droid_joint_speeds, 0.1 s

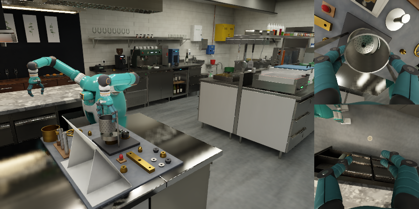R joints 141 85 -121 105 121 -85 36, 404 -322 219, 1 0 -100, 100 1 1, 67, tips 0 -43 145, 12 42 146, -12 41 147. L joints 114 95 -103 71 -71 96 -83, 425 562 199, 0 0 -100, 17 -99 0, 91, tips 0 56 145, 12 -52 146, -12 -52 146. Torso joints 486. Base. Camera 1224 1489 658, -78 -54 -30, -57 82 0

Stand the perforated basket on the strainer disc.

[0.00, 0.00, 0.00, -0.01, 0.00, 0.00, -0.01, 0.46, 0.000, 0.000, 0.000, 0.000, 0.000, 0.000, 0.000, 0.000, 0.000, -0.10, 0.16, -0.04, 0.24, -0.02, -0.17, 0.26, 0.40, 0.000, 0.000, 0.000, 0.000, 0.000, 0.000, 0.000, 0.000, 0.000, 0.000, 0.000, 0.000, 0.00]
